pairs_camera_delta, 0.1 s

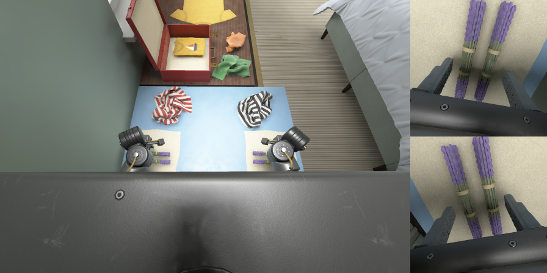R 326 93 801, 0 40 92, 4 -92 40, 78. L -264 90 801, -1 40 92, -4 92 -40, 78. Base. Head 0 66. Camera 1618, 0 -41 -91

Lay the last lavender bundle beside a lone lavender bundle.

R: position x=+0 y=+2 z=+7 | L: position x=+0 y=+3 z=+7 rotation rx=-0.1 ry=+0.1 rz=+0.0 | base forward=+0 left=+0 turn_left=+0.0
